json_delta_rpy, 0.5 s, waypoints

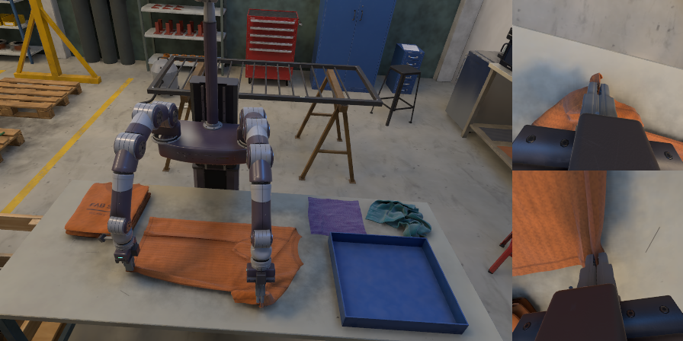R 528 -242 865, 0 0 -100, 100 0 0, 5. L 653 259 900, 39 4 -92, 6 -100 -2, 4. Base. Camera 1360 224 1952, -81 -1 -58, -4 100 5

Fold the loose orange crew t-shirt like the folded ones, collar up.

{"right": {"position": {"x": 3.9, "y": 0.0, "z": -4.2}, "rotation": {"roll": 0.0, "pitch": -0.1, "yaw": 0.0}, "grip": 0.07}, "left": {"position": {"x": 16.9, "y": -0.2, "z": -20.1}, "rotation": {"roll": -0.1, "pitch": -2.2, "yaw": 0.0}, "grip": 0.06}, "base": {"forward": 0.1, "left": 0.0, "turn_left": 0.0}}
